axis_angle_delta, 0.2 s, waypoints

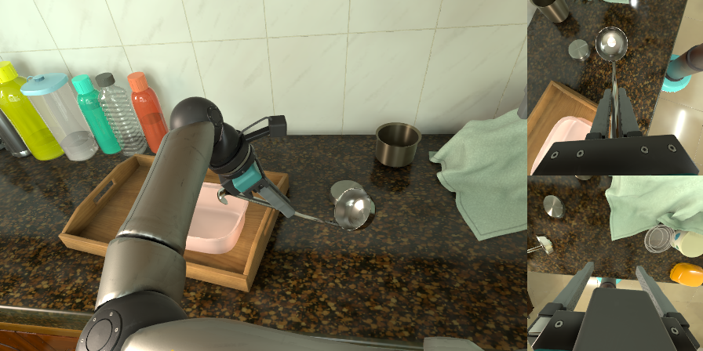R 462 -26 314, 0 0 -100, 0 -100 0, 80. L 387 373 174, 20 -44 -88, -92 -40 0, 14. Camera -19 311 609, 73 17 -66, 14 -99 -10

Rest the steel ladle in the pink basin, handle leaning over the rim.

right position: 0.0 0.0 0.0
left position: -0.7 4.9 1.9; rotation: 0.44 0.18 0.88 11.9; gripper: 0.8
